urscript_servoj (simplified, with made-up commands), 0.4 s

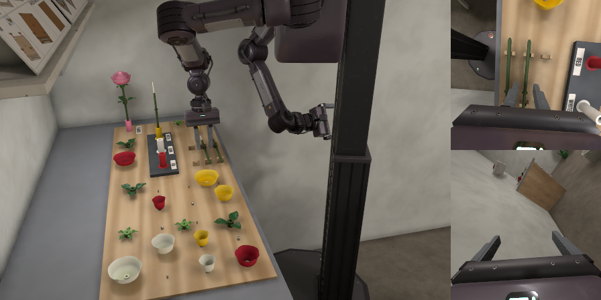R joints 37 13 -142 81 -79 14 -167, -102 -292 883, -82 -55 -18, -21 57 -79, 110. L joints 84 4 -123 90 -66 -4 108, 368 38 924, -6 17 -98, 93 36 0, 30. Torso joints 905. Base. Camera 71 1252 1552, 16 -87 -46, -99 -16 -4
right: servoj([0.6388, 0.2322, -2.4773, 1.4185, -1.3727, 0.2442, -2.9122])
right: rq_move(0)
left: servoj([1.4614, 0.0725, -2.1438, 1.5758, -1.1601, -0.0637, 1.8818])
left: rq_move(185)
set_torso([0.905])
set_base([0.000, 0.000, 0.0000])

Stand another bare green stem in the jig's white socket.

right: servoj([0.6405, 0.2341, -2.4765, 1.4242, -1.3732, 0.2431, -2.9095])
left: servoj([1.4434, 0.0645, -2.1734, 1.5574, -1.1275, -0.0733, 1.8755])
set_torso([0.904])
set_base([0.000, 0.000, 0.0002])
